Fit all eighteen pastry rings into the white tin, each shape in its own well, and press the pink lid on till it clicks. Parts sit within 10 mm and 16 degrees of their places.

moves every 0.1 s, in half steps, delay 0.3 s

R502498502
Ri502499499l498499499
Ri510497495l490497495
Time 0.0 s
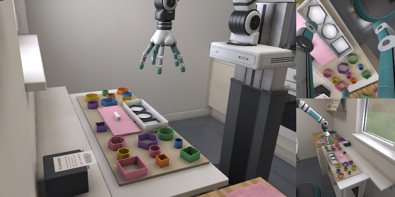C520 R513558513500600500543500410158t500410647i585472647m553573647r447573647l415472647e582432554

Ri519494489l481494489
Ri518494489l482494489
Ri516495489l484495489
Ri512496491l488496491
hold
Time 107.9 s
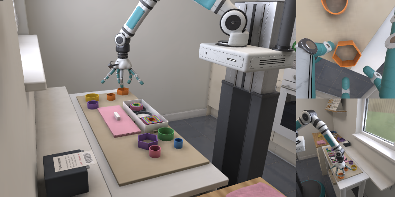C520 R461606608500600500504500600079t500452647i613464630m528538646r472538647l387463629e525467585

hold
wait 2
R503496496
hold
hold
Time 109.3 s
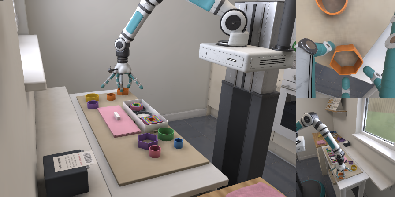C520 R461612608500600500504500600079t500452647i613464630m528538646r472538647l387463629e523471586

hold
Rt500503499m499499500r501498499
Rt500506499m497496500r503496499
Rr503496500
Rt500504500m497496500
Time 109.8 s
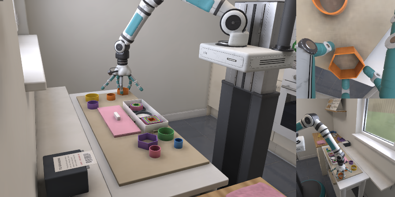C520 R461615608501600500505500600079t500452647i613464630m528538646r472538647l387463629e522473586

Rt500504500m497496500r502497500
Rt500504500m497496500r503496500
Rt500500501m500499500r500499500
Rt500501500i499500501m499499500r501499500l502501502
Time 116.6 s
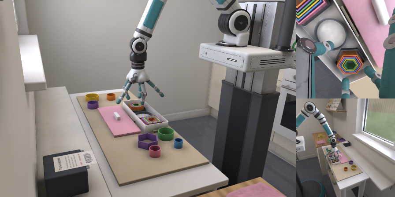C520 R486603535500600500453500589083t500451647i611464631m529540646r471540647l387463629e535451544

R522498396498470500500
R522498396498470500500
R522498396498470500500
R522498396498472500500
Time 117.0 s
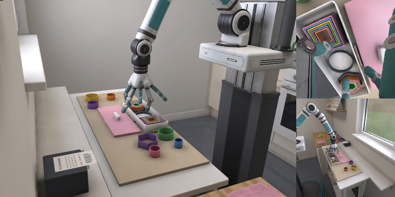C520 R491602509500600501435499576083t500451647i611464631m529540646r471540647l387463629e539452532

R522498396498474500500
R522500400498476500500
R521502404498478500500
R516510422498484500500
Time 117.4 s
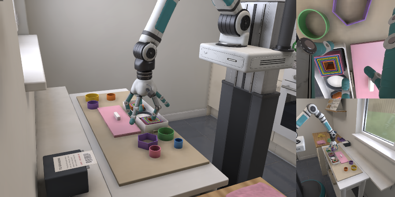C520 R495602486500600501420499560083t500451647i611464631m529540646r471540647l387463629e542455520

R510518449498492500500
R506518475
hold
hold
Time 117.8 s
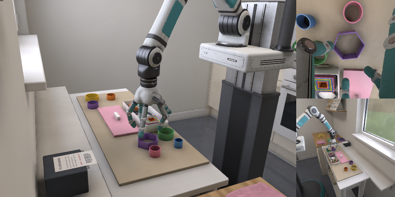C520 R499603465500600501411500546083t500451647i611464631m529540646r471540647l387463629e545461510

hold
hold
R502510502t500498500m501501500r499501500
R502522500t500497500m501502500r499502500
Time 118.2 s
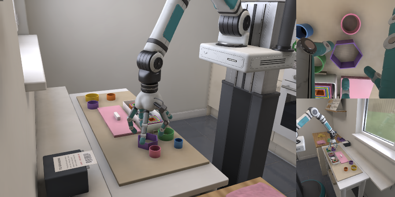C520 R500605461500600500411500545083t500451647i611464631m529540646r471540647l387463629e545463507

R502528500
R500526500
R500524502
R502520502
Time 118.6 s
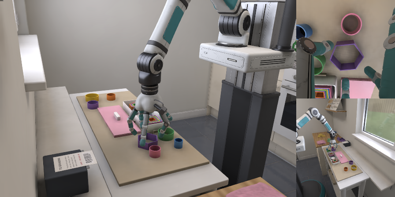C520 R500608461500600500411500546085t500449647i611464631m530541646r470541647l387463629e544465506

R501510504
hold
hold
hold
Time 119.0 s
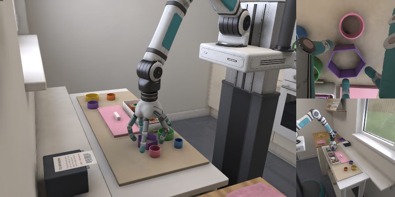C520 R500614461500600500411500546087t500448647i611464631m530542646r470542647l387463629e542469505

hold
Rt500502500m499499500r501498500
Rt500505500m497496500r503496500
Rt500505500r503496500
Rt500505500m497496500r503495500
Rt500505500m497496500r503495500
Rt500505500m497496500r503495500
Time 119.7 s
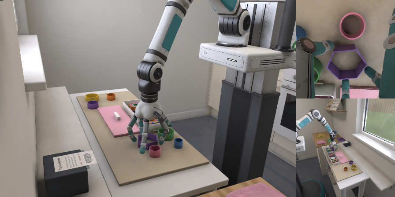C520 R500614461500600500411500546084t500450647i611464631m529541646r471540647l387463629e542469505

Rt500501499i501499498m500499500r501499499
Rt500502499i500500499m500499500r502498499l502501502
R502494502i499500500l503501503
R502474502r501498500l504501504
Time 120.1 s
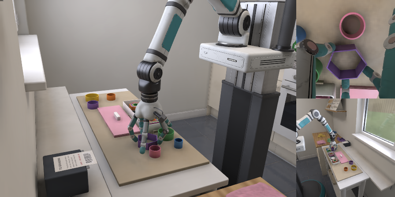C520 R500614461500600500411500546074t500455647i611464631m526537647r473536647l387463629e542469505

R499448504i502499498l504501504
R497426518498504500500
R494422538500510500500i503499497m499499499l501500500
R488446565500516500500
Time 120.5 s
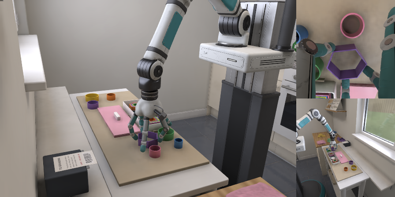C520 R500611461500600500411500545075t500454647i606465635m527537647r474537647l390464632e543468505

R484476591500520500500
R480492602500524500500
R480496604500526500500
R482498604502528500500
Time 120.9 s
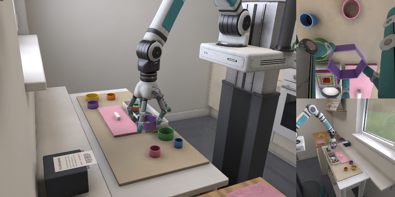C520 R498598471500600499415500553075t500454647i606465636m527537646r473536647l394465636e546457513

R482500604502528500500
R480498602500528500500
R482498604500528500500
R482498604502528500500
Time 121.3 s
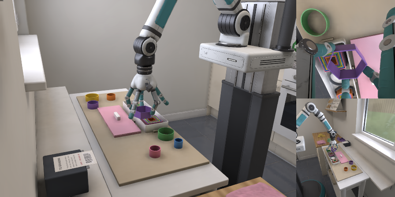C520 R494597493500600499428500569075t500454647i605466636m527537646r473536647l396466636e544451524

R482500602502526500500
R480498602502524500500
R480498602502522500500
R481504596500518500500
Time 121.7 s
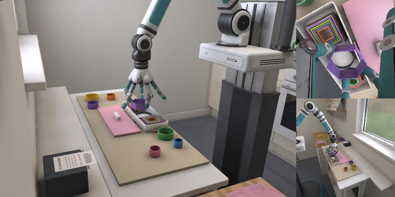C520 R490597516500600499444500583075t500454647i605466636m527537646r473536647l396466636e541449535

R484512587500514500500
R490520561502508500500
R495524532502504500500
R500518512
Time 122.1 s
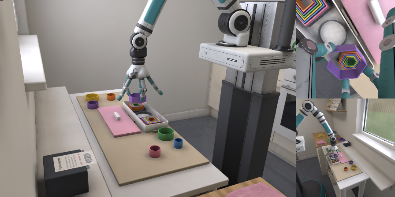C520 R486598537500600499457501590075t500454647i605466636m527537646r473536647l396466636e538448547

hold
hold
hold
R500504500
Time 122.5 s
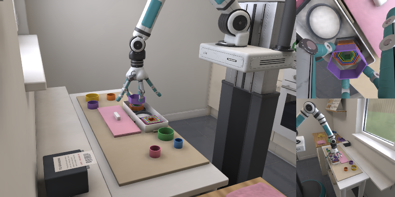C520 R485602543500600500460500591075t500454647i605466636m527537646r473536647l396466636e534451551

R498512498502500498500
R498514500
R500512500
R502512502
R502516500
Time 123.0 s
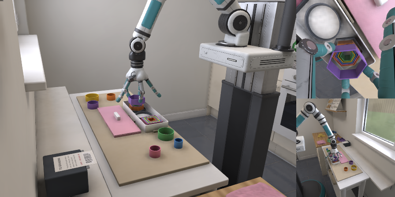C520 R485604543501600501460500591075t500454647i605466636m527537646r473536647l396466636e533452550

R502518500
R502516500
R502518502
R502520502
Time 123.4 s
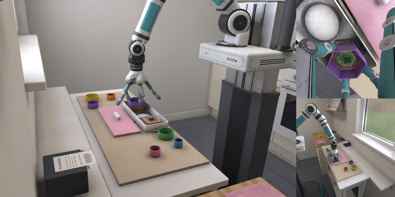C520 R485607543501600501460500591075t500454647i605466636m527537646r473536647l396466636e531454550

R502516502
R502510500
hold
hold
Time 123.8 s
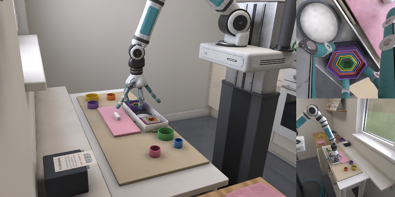C520 R485611543501600501460499591075t500454647i605466636m527537646r473536647l396466636e528457549

hold
Rt500501500i502499498m499500500r501499500l497499498
Rt500501500i501500500m499500500r500500501l499500500
Rt500499500m501500500r500501500
Rm501501500r499501500l501500501
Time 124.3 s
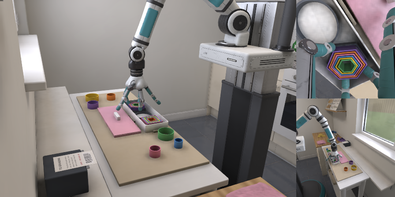C520 R485613543501600501460499591075t500454647i605466636m527537646r473536647l396466636e527458549

Rt500498500i500499500m501501500
Ri498500501m501502500r499501500
Rt500497500i502500499m502502500r498503499l498499498
Rt500498500i505499496l495499496
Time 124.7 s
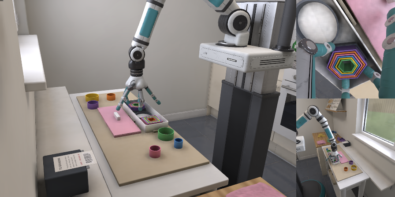C520 R485613543501600501460499591076t500454647i605466636m527537646r473537648l396466637e527458549

Ri507498494l493498494
Ri505498495
R500492502i503499497l496499496
R502478502i504499496
R502468502i503499498
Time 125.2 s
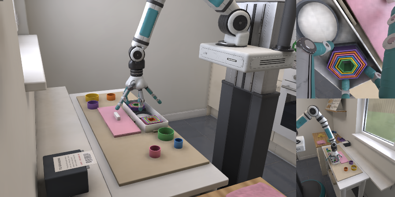C520 R485613543501600501460499591083t500451647i609464632m529540646r471540647l390464632e527458549

R502464500i504499496l496499496
R502470500i503499497l496499496
R502484500
hold
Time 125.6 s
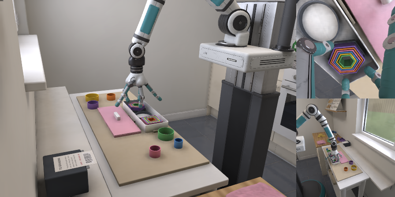C520 R485609543501600501460499591083t500451647i610464632m529540646r470541647l390464632e530456549

hold
R514498476498498500500t500502500m499499500r501499500l497499497
R528496450t500505500m497496500r503496500
R542494426500496500500t500508500m495494500r505493500
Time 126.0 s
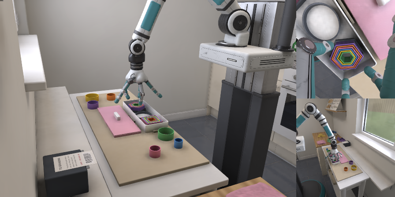C520 R485605543501600501460499591083t500451647i613463629m529540646r470541647l390464632e532453550

R551494409500494500500t500510500m494492500r506491500
R554494403500494500500t500511500m493491500r507491500
R554494403500492500500t500511500m493491500r507491500
R553494405498492500500t500501500m499499500r501499500l498499498
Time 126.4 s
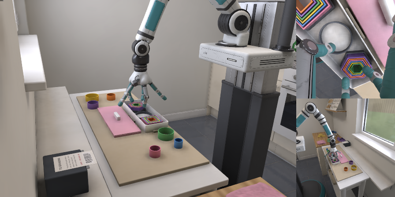C520 R491605530501600501457500590071t500457647i613463629m526535646r474536647l390464631e534452544

R555494405498492500500t500502499i498501502m499499499r501498499l499500499
R553494405498492500500t500502500i500501500m500499500r501499500l498499498
R554494403498492500500t500505500i501500500m498497500r503496500
R552494403498492500500l497499497
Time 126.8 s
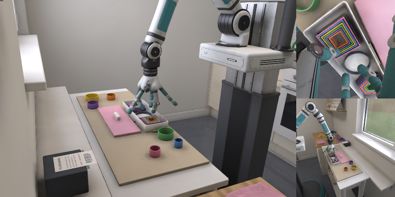C520 R502604509501600501452499588053t500466647i613463629m520528646r479529647l390464631e541450531

R553492405498492500500m498497500r502496500
R553492405498492500500t500501500i499500501m500499500r501499500
R553494407498494500500t500502499i498500501m500499500r501499499l500500499
R549498408498494500500t500501500i500499499m499499500r501499500l498499498
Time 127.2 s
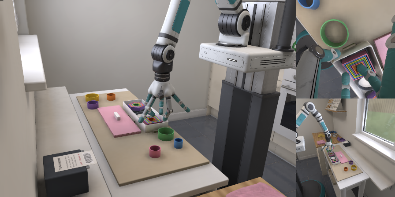C520 R513603487500600501447499585046t500470646i613464629m519526646r482525647l389464631e548450520

R545504418498494500500t500501500i500500499m499500500r501499500l498500498
R534512440i499501501l498500498
R522520465t500499500i502500499m499499500l497499497
R510514485i501500499l498499498
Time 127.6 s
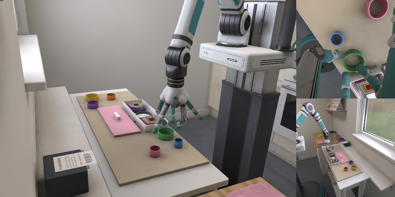C520 R524603466500600501443499582043t500472646i611464630m518525646r483524646l390464632e556452510

Ri501499499
R500496502l496499496
hold
hold
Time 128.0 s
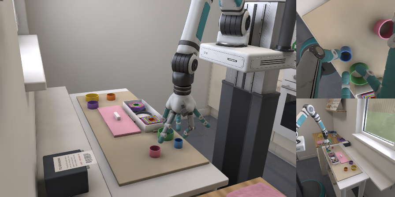C520 R528606459500600501442500582042t500471646i612464630m517524646r483523646l390464632e558456503

Rl497499497
R502508502
R502526500
R502538500l496499496
R502538502
